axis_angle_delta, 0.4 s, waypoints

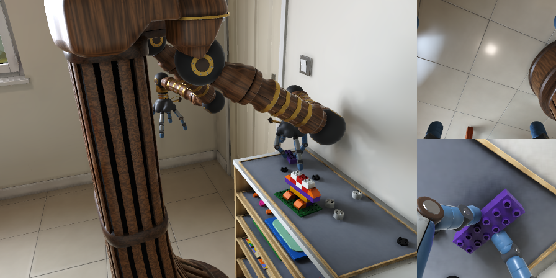R 630 70 43, 0 0 -100, 94 -34 0, 25, tips 0 -22 176, 137 0 166, 0 22 176, -139 0 163. L 251 731 14, 0 0 -100, 86 -50 0, 195, tips 0 110 179, 110 0 179, 0 -110 179, -110 0 179. Base. Camera -238 -1031 767, 36 83 -42, 91 -41 -4

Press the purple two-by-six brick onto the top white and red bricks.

right position: -3.6 -6.6 4.2; rotation: -0.01 -0.02 1.00 5.0; gripper: 1.0; thumb: 0.0 2.2 -1.4; index: -1.2 0.0 0.7; middle: 0.0 -3.3 -2.2; ring: 1.2 0.0 0.8
left position: -0.1 -0.1 0.1; rotation: 0.89 0.45 0.00 0.1
base: 0.0 0.0 0.0
